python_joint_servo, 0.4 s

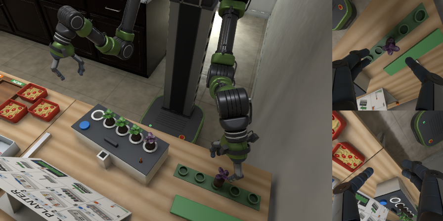R joints 13 21 121 -7 -102 -161, 561 -323 151, 8 12 -99, -84 54 0, 60, tips 0 -39 145, 12 38 146, -12 38 146. L joints 12 45 80 -20 -90 -154, 712 396 157, -1 -1 -100, 71 70 -1, 75, tips 0 47 146, 12 -45 147, -12 -45 147. Torso joints 578. Base. Camera 1100 322 788, -62 -22 -75, -39 92 6
right.servo_j([0.225, 0.374, 2.112, -0.119, -1.783, -2.805])
right.gripper.move(0.060)
right.move_thumb(0.000, -0.039, 0.145)
right.move_index(0.012, 0.038, 0.146)
right.move_middle(-0.012, 0.038, 0.146)
left.servo_j([0.215, 0.778, 1.398, -0.348, -1.567, -2.683])
left.gripper.move(0.075)
left.move_thumb(0.000, 0.047, 0.146)
left.move_index(0.012, -0.045, 0.147)
left.move_middle(-0.012, -0.045, 0.147)
torso.move(0.578)
base.move(0.000, 0.000, 0.000)

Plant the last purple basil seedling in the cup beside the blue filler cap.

right.move_middle(-0.012, 0.039, 0.146)
left.servo_j([0.233, 0.761, 1.376, -0.349, -1.521, -2.673])
left.gripper.move(0.076)
left.move_index(0.012, -0.046, 0.147)
left.move_middle(-0.012, -0.046, 0.147)
